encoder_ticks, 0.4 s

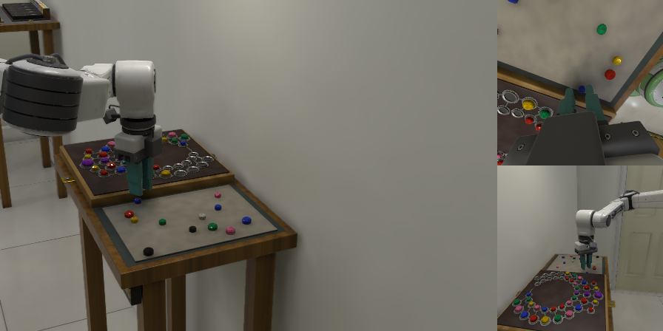R joints 79 89 -105 132 79 -79 124, 708 -152 41, 1 0 -100, -93 -36 -1, 21. Torso joints 498. Base. Camera 108 -1163 600, 61 69 -40, 76 -65 4
2944,3065,854,3554,2949,1147,3457,21,498,0,0,2048

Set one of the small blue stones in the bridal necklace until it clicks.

2949,3048,837,3551,2925,1149,3500,21,498,0,0,2048
